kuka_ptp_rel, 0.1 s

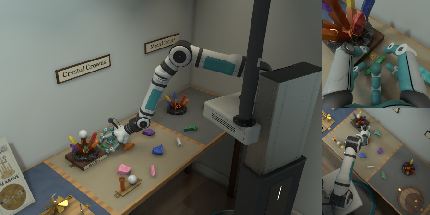R joints -48 70 89 -17 -33 152, 518 566 833, 41 69 -60, 26 -72 -65, 48, tips 0 -41 147, 38 -12 147, 20 28 146, 12 -17 103, -33 -11 146. Torso joints 798. Camera -797 1010 1776, 76 -45 -47, -51 -86 1

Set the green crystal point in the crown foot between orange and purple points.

PTP_REL {A1 -0.11, A2 0.44, A3 -0.52, A4 0.12, A5 0.09, A6 -0.03}
